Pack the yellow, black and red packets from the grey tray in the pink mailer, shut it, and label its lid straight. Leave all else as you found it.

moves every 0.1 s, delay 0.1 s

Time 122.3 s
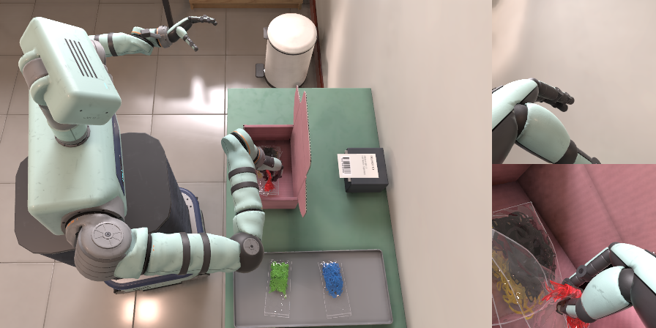C567 R523778357501598479600500503000t510528605i521538604m504541606e503725291 L472732452585491448451520416081t513510603i518411604m503411605e352742439

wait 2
Rt504518494i496494497m499495497
Rt503503498i498506501m499508500
Rt503485500i498525503m499527502
Rt502478499i500533501m501528500
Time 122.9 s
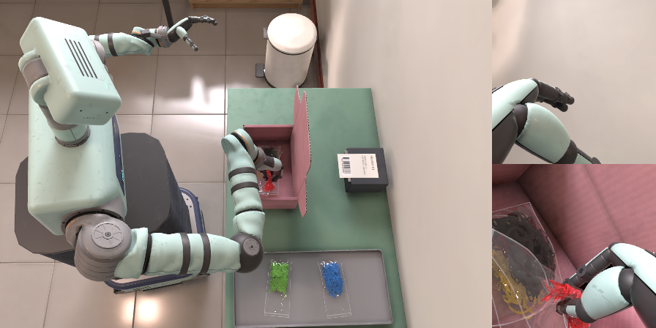C567 R523778357501598479600500503005t511527605i520543606m503546607e503725291 L472732452585491448451520416081t513510603i518411604m503411605e352742439

Rt502477499i497530498m501522497
Rt501483499i497518497m501512497
Rt500495500i498505499m500505499
hold
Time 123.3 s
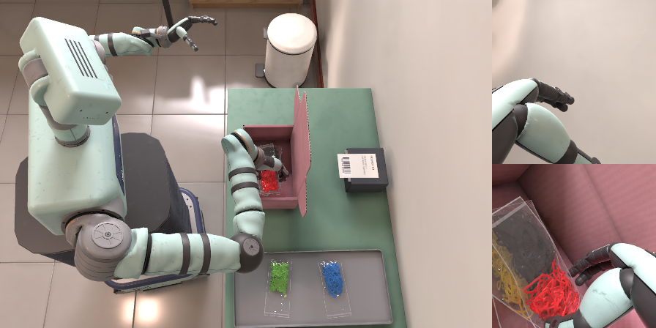C567 R523778357501598479600500503058t513503604i517575605m504572605e503725291 L472732452585491448451520415081t513510603i518411604m503411605e352742439

Rt500503500
Rt500502500
Ri500499500
hold
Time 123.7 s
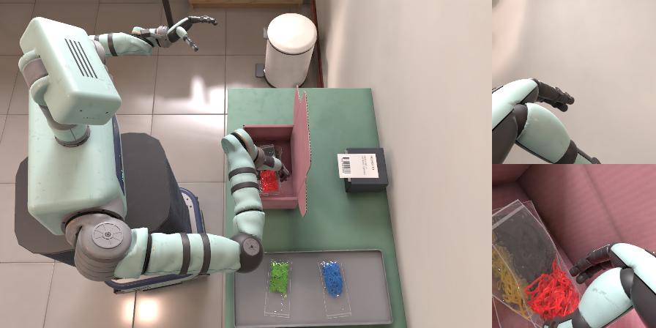C567 R523778357501598479600500503056t513505604i517573605m504573605e503725291 L472732452585491448451520416081t513510603i518411604m503411605e352742439

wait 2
R498493499
R497483499
R495471499
R492461499
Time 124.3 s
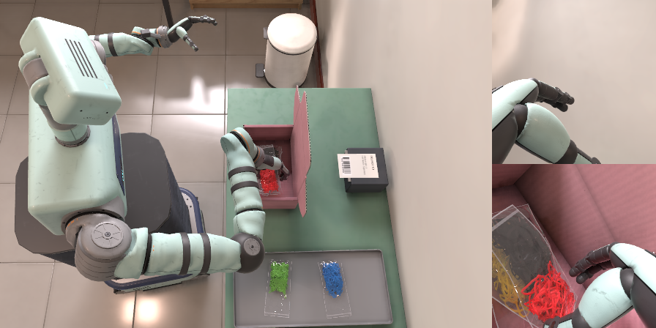C567 R522773357501598479600500503056t513505604i517573605m504573605e505721291 L472732452585491448451520416081t513510603i518411604m503411605e352742439

R492456497500497500500
R494457492501490500500
R495462488501485499500
R497468486501483499500
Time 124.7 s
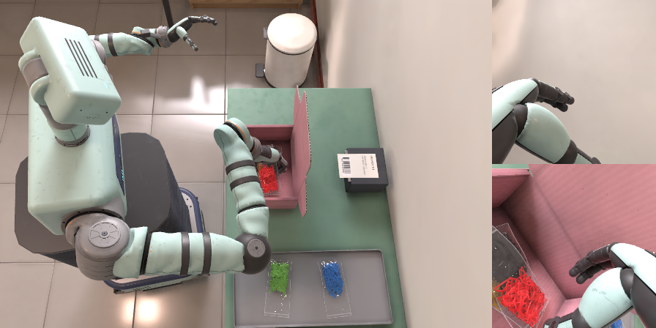C567 R520755355504598481599499514056t513505604i517573605m504573605e508712285 L472732452585491448451520416081t513510603i518411604m503411605e352742439

R498473486501482499500
R498476486501482498500e495503472
R498478487501482498500
R499479487501482499500
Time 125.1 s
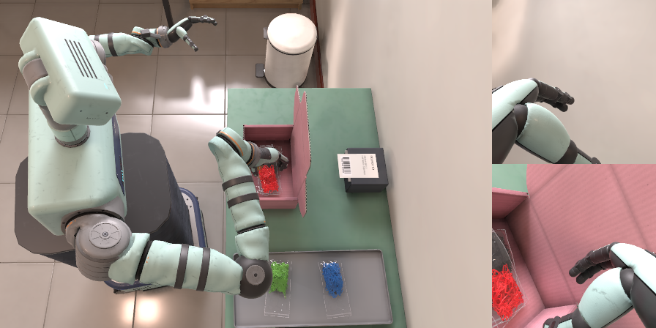C567 R519744350511598485591496540056t513505604i517573605m504573605e506711272 L472732452585491448451520416081t513510603i518411604m503411605e352742439

R499480487501482499500
R499481487501482498500
R500483488502482498500
R501484489502482499500
